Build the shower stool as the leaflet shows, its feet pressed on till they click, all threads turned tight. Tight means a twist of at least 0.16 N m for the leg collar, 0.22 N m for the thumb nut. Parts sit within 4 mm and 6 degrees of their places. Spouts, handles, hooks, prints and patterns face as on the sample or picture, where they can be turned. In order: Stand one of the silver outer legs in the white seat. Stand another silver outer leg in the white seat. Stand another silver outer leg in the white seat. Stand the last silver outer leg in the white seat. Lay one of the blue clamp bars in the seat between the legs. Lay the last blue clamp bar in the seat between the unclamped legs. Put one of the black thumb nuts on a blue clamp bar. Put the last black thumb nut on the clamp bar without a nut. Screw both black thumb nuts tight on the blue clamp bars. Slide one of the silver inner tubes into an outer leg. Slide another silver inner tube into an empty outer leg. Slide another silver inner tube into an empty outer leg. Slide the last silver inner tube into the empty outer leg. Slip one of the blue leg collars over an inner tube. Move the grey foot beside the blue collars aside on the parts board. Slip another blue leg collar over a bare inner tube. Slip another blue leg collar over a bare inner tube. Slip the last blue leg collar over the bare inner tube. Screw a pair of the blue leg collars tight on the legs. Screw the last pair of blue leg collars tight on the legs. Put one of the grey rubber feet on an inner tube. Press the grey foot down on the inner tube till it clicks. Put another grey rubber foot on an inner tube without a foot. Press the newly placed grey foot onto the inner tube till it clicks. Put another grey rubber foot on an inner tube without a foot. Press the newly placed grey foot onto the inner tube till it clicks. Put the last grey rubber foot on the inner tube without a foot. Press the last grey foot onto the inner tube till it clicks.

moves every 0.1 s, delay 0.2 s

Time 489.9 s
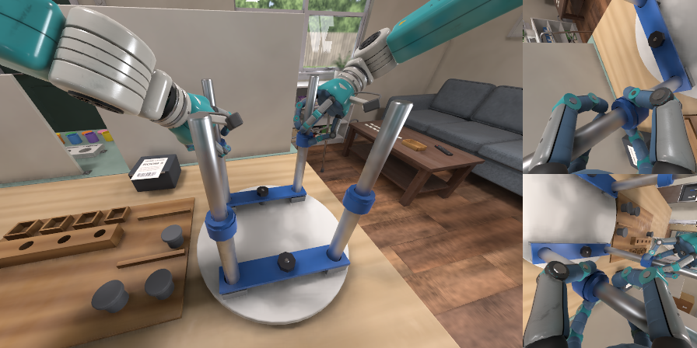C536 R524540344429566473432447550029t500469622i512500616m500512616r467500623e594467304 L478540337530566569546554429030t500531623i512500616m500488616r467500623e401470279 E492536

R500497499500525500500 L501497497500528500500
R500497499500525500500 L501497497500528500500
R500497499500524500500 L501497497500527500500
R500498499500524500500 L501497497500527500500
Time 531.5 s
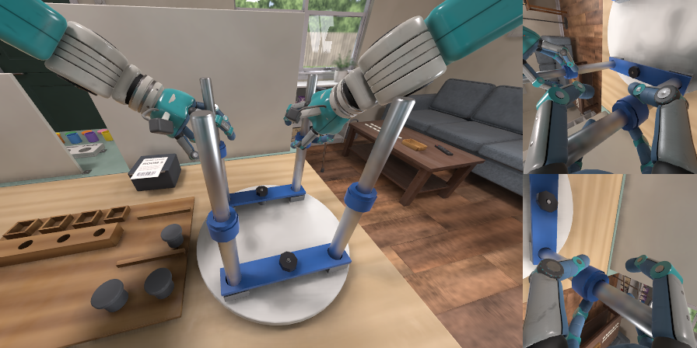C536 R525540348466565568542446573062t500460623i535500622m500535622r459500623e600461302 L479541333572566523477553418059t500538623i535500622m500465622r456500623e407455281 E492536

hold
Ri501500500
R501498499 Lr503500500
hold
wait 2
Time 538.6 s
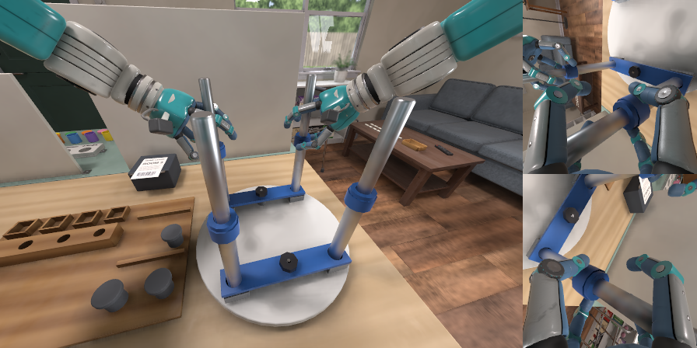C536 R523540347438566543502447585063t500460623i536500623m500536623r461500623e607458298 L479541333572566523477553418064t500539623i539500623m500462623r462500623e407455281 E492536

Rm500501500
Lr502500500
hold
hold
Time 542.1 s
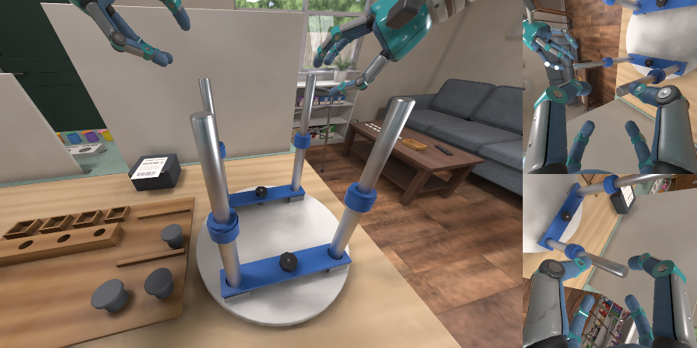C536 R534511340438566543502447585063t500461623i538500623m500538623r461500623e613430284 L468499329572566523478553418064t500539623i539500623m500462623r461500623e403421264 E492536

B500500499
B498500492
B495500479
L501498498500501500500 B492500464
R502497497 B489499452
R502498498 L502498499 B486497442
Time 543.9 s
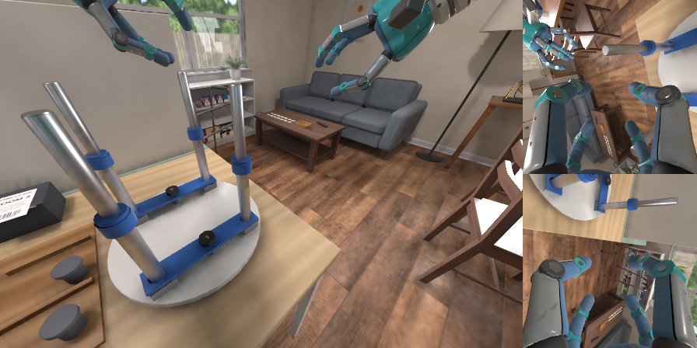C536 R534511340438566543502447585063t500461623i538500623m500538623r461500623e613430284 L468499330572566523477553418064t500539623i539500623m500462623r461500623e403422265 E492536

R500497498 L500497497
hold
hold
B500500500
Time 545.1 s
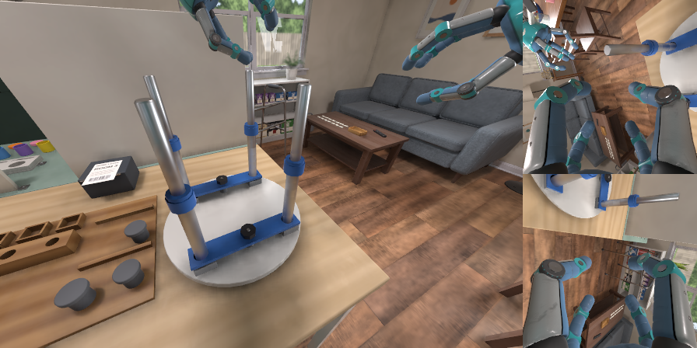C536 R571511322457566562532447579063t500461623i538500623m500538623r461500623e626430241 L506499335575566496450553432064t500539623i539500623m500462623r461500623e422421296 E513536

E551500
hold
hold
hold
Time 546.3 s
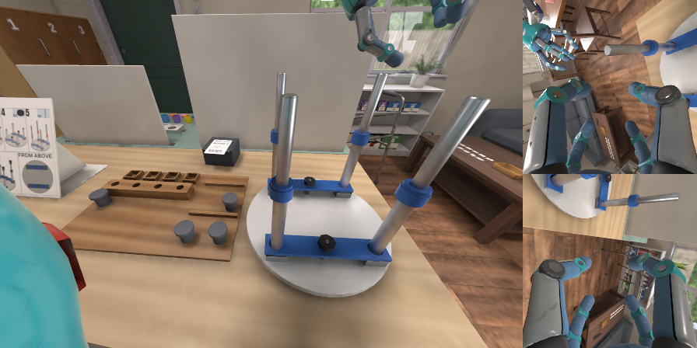C536 R605511283488566574562447558063t500461623i538500623m500538623r461500623e620430187 L551499323566566464425553460064t500539623i539500623m500462623r461500623e459421324 E538536

hold
Re504508495
hold
Re505510494
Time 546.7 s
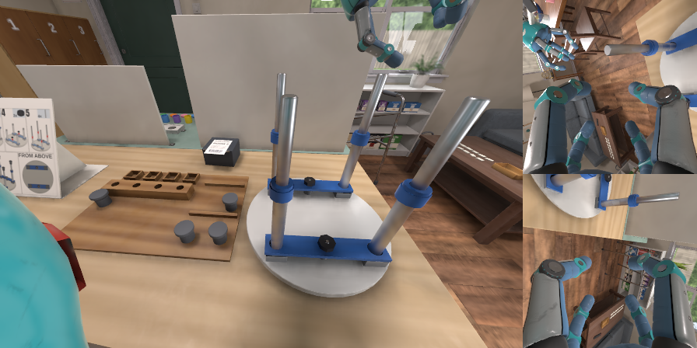C536 R605511283488566574562447558063t500461623i538500623m500538623r461500623e621432186 L551499323566566464425553460064t500539623i539500623m500462623r461500623e459422324 E538536

Re507513492
R500498499e507516491
Re507517491
Re507518491
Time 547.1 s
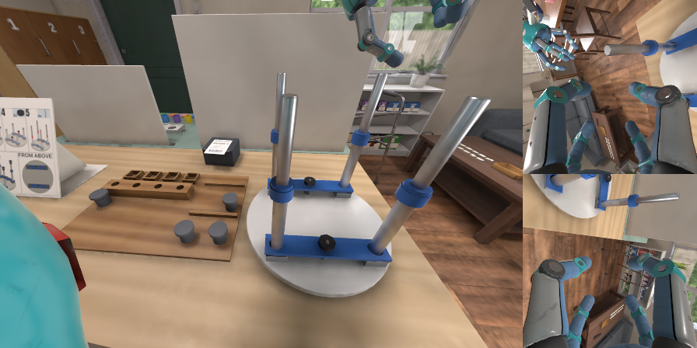C536 R605511283488566574562447558063t500461623i538500623m500538623r461500623e623436183 L551499323566566464425553460064t500539623i539500623m500462623r461500623e459422324 E538536

Re507520491
Re507522491
Re506522493
Re506523492
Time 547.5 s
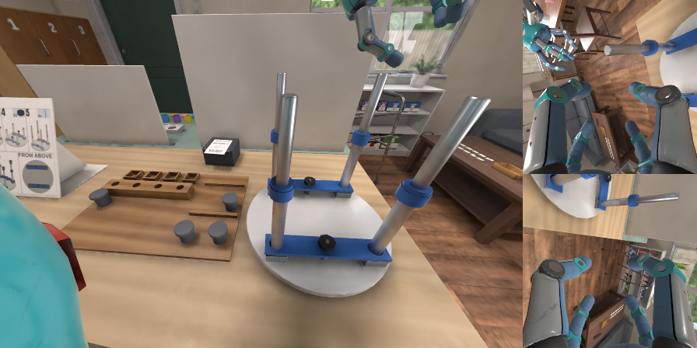C536 R605511283487566574562447558063t500461623i538500623m500538623r461500623e626443179 L551499323566566464425553460064t500539623i539500623m500462623r461500623e459421324 E538536

Re505523493
Re504523494
Re504525494
Re503525496
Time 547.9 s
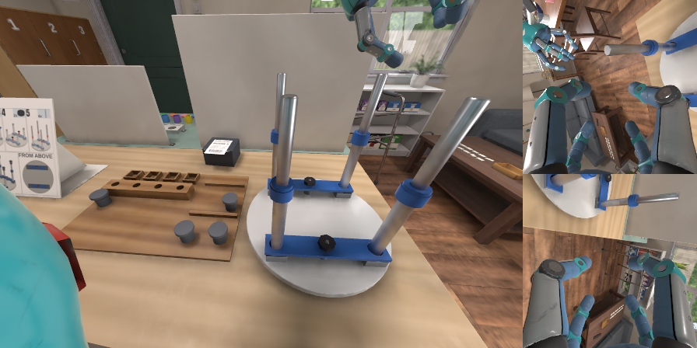C536 R605511283487566574562447558063t500461623i538500623m500538623r461500623e628453176 L551499323566566464425553460064t500539623i539500623m500462623r461500623e459422324 E538536

Re502525497
Re501526497 Le500501500
R499498500501500499500e501527497 Le499500500
Re500527498
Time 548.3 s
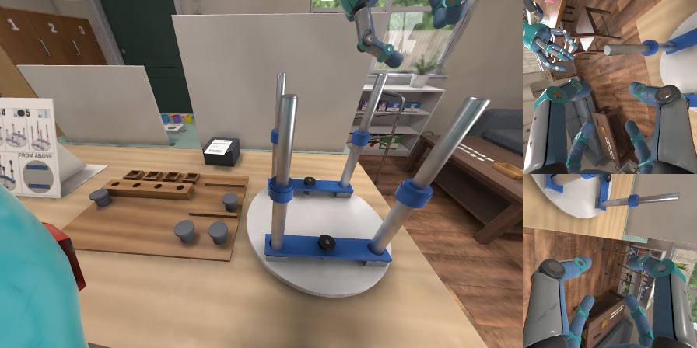C536 R605511283487566574562447558063t500461623i538500623m500538623r461500623e630463174 L551499323566566464425553460064t500539623i539500623m500462623r461500623e459422324 E538536

Re499530498
Re498531499
R500499498499500500500t500504500i496500500m500496500r504500499e496532502 L498500499t500496500i497500500m500503500r503500500
R501497491497501500500t500505500r505500499e497521497 L492505499502502501500i494500499m500505499r506500499
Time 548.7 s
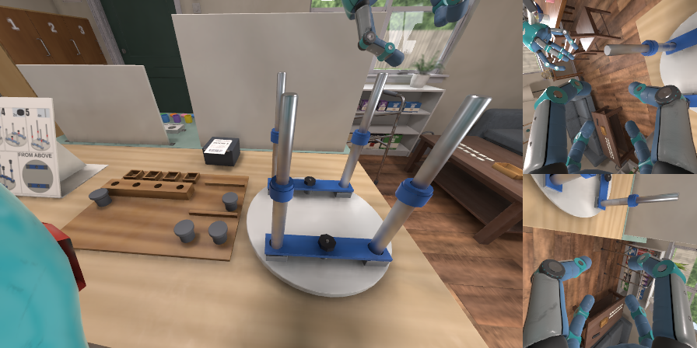C536 R605511283488566574562447557063t500461623i538500623m500538623r461500623e629479173 L551498323566566464425553460064t500539623i539500623m500462623r461500623e459421324 E538536

R502495483495504501500i496500500m500495500r505500500 L484511499504505502500t500497500i497500500m500503500r503500500e492504505
R502493473491506501500t500505500i496500500m500496500r504500500 L473519498506509503500t500496499i493500499m500507499r507500499e488506507
R503491465488507501500t500505500i496500500m500495500r504500500 L465525499508511504500t500499500i501500500m500500501r500500501e484508509
R505490459486508501500t500501500i498500500m500499500r502500500 L460530500510513505500i501500500e483510509
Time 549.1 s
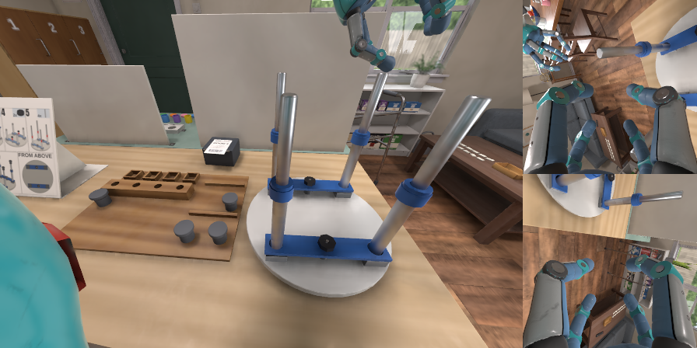C536 R605510280489569572564450558056t500466623i535500623m500535623r465500623e629483171 L548501323564568464423553464057t500535623i535500623m500465622r465500623e458422325 E538536

R505490457485509502500t500504499i494500499m500494499r507500499 L459531501511513506500t500501501e483510509
R505490457485510502500t500501500i498500500m500498500r503500500 L459532502510513506500e483511509
R505490457485510502500t500505499i494500499m500493499r506500499 L459532503510513506500m500499500r499500500e483512509
R505491457484509502500t500499501i501500501m500501501r499500501 L458532503510514506500e483513508
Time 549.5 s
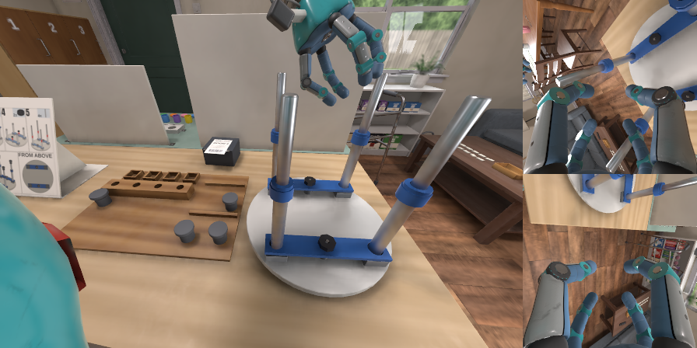C536 R608507261496583556573464558046t500470623i530500622m500530623r470500623e628470160 L530516323550578463414550489056t500535623i535500623m500466623r466500624e448427330 E538536

R506490457484509502500i501500501r499500501 L458531503511514505500e482514507
R506490457485509502500 L458532502511513505500e482514507
R506490457485509502500m500501500 L459532502510513506500e484514507
R506491457485509502500 L459532501510513506500e486514506
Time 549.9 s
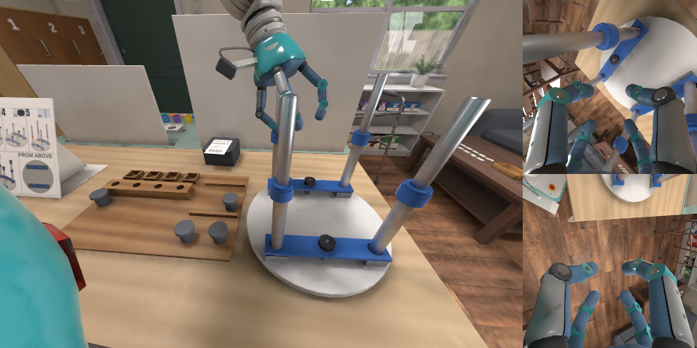C536 R611503244500592538581477555044t500471623i529500623m500529623r471500623e625462153 L514528323538586465411544511056t500535623i535500623m500465623r465500624e442432333 E538536

R506491458485509502500 L459532500511514506500e487514505
R505491459485509502500 L459532499511514506500e489513504
R505492463486508502500 L459532498511513506500e492513504
R504494471490506501500 L459532495511513505500e493514504
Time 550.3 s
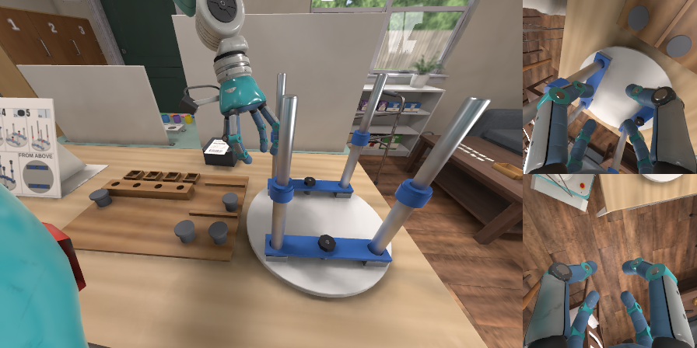C536 R614500225501599517588491547046t500470623i529500623m500529623r471500623e620452144 L496543324524593472412533534056t500535623i535500623m500465623r465500624e436438335 E538536

R503495480493504501500 L460532493511514505500e491518505
R501497489496502500500 L460532490511514506500e485528505
L461532488511513506500e476535505
L464530487510512505500e470541502
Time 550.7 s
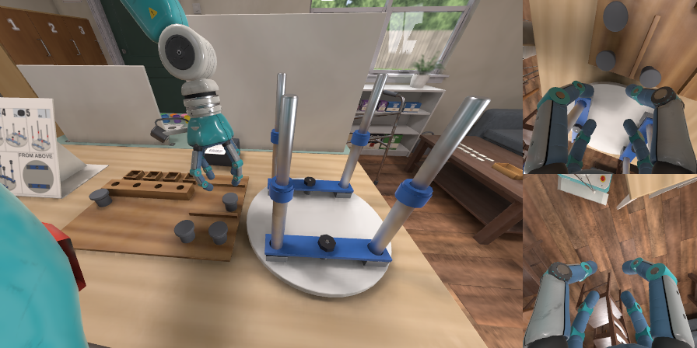C536 R616498212500600502592500539046t500470623i529500623m500529623r471500623e616447139 L478557321512598483419520555056t500535623i535500623m500465623r465500624e432445337 E538536

L468527486510512504500e469541499
L474520487508509503500e476532497
L483513490505506502500e483522497
R500499500 L492506495
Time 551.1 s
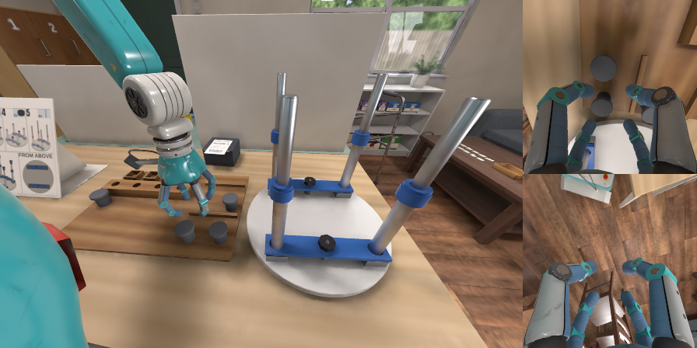C536 R616497211500600500592500538046t500470623i529500623m500529623r471500623e616447138 L462571315502600495430505571056t500535623i535500623m500465623r465500624e420461338 E538536

L497502498501501500500
L500499500
hold
hold
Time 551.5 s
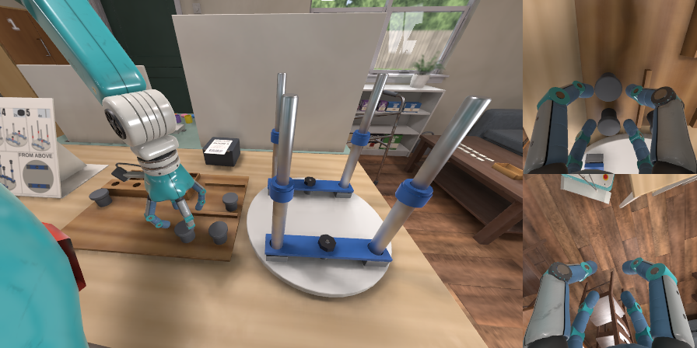C536 R616497211500600500592500538046t500470623i529500623m500529623r471500623e616447139 L457575312500600500434500575056t500535623i535500623m500465623r465500624e415467337 E538536

hold
hold
L500499501
hold
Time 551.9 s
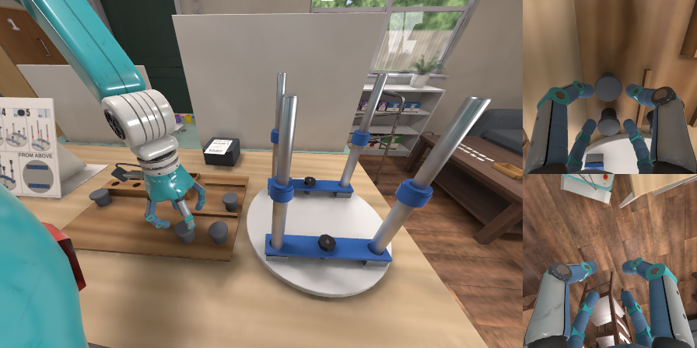C536 R616497211500600500592500538046t500470623i529500623m500529623r471500623e616447139 L458575313500600500434500575056t500535623i535500623m500465623r465500624e415467337 E538536

hold
hold
L497507498e498509500
L494517497e494518498
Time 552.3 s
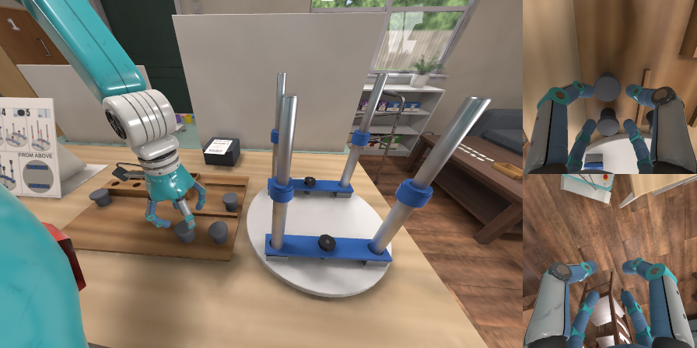C536 R616497211500600500592500538046t500470623i529500623m500529623r471500623e616447139 L458575313500600500434500575056t500535623i535500623m500465623r465500624e415467337 E538536

L494523498e493525497
L496525499e497527497
L498523499e496524497
L499518499e497521496
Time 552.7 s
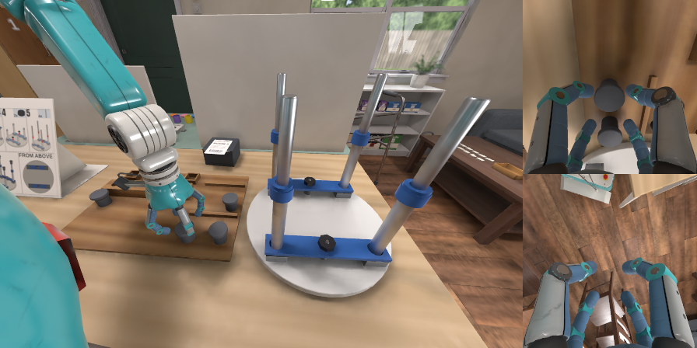C536 R616497211500600500592500538046t500470623i529500623m500529623r471500623e616447139 L456581312500600500434500575056t500535623i535500623m500465623r465500624e414474336 E538536

L499510500e498513497
Le499504499
hold
L500498499500500501500
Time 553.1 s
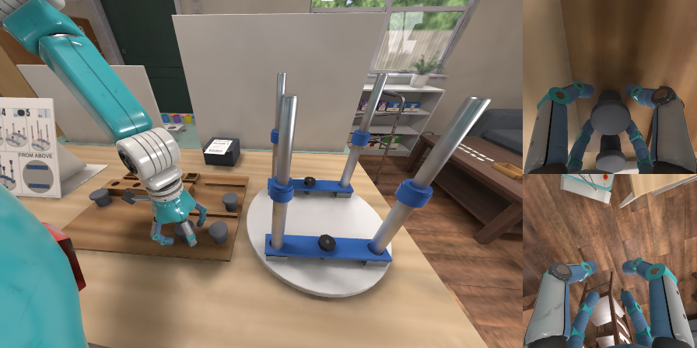C536 R616497211500600500592500538046t500470623i529500623m500529623r471500623e616447139 L455589312500600500434500575056t500535623i535500623m500465623r465500624e413482335 E538536

hold
hold
L500499500t500495500i496500501m500505500r505500500
Lt500494500r506500500
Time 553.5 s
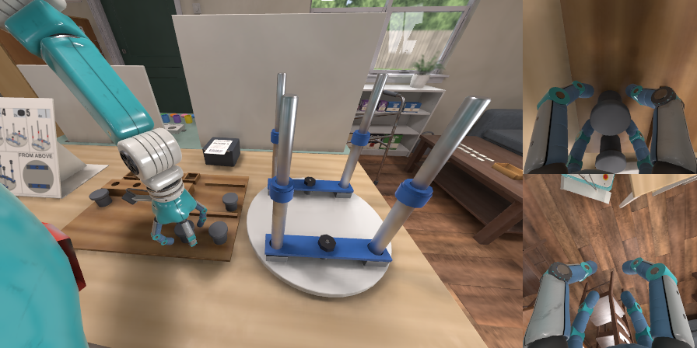C536 R616497211500600500592500538046t500470623i529500623m500529623r471500623e616447139 L455589312499600500434500575056t500535623i535500623m500465623r465500624e413482335 E538536

Lt500494500i495500500m500505500
Lt500494500i494500500m500506500r506500500
Lt500494500i494500500m500506500r506500500
Lt500494500i494500500m500506500r506500500
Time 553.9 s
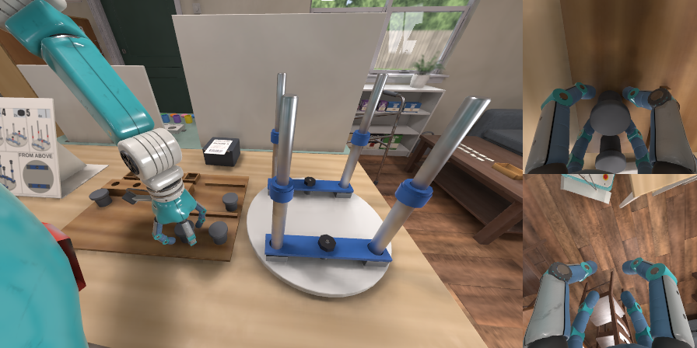C536 R616497211500600500592500538046t500470623i529500623m500529623r471500623e616447139 L456589312499600500434500575047t500529623i531500624m500469623r470500624e413482335 E538536

Lt500494500i494500500m500506500r506500500
Lt500494500i494500500m500506500r506500500
Lt500494500i494500500m500506500r506500500
Lt500500499i494500499m500501499r502500499
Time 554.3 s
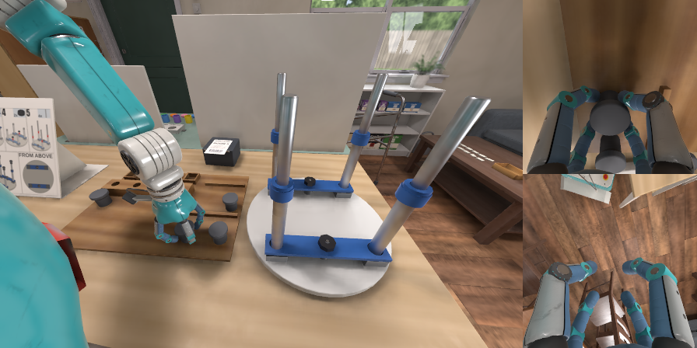C536 R616497211500600500592500538046t500470623i529500623m500529623r471500623e616447139 L456589312500600500434500575032t500521624i524500624m500476624r477500624e413482335 E538536

Lt500496498i495500498m500506498r505500498
Lt500492496i490500495m500511495r511500495
Lt500489495i487500493m500515493r515500493
Lt500491497i489500496m500513495r513500495
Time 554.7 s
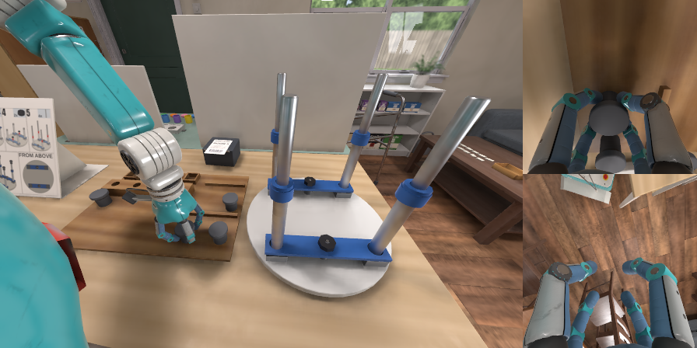C536 R616497211500600500592500538046t500470623i529500623m500529623r471500623e616447139 L456589312500600500434500575030t500520623i521500624m500477624r478500624e413482335 E538536

L500497499t500492497i490500496r512500495
L500489500e491497497
L502478501i489500495e485490496
L509467503500502500500e487487496
